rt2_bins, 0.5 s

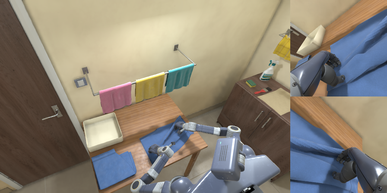R 576 -152 806, 2 0 -100, 100 8 2, 37, tips 15 21 124, 21 73 126, 4 72 125, -13 73 122, -28 75 109. L 478 127 807, 2 1 -100, -95 -30 -2, 37, tips 15 -21 124, 21 -73 125, 4 -73 126, -12 -73 122, -28 -75 109. Base. Camera -81 491 2159, 63 -30 -72, -43 -90 0

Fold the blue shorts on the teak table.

0 127 128 125 128 128 128 181 128 132 128 128 123 128 128 124 128 128 124 128 128 124 128 127 128 124 128 128 128 181 128 124 128 128 131 128 128 132 128 128 132 128 128 132 128 128 128 128
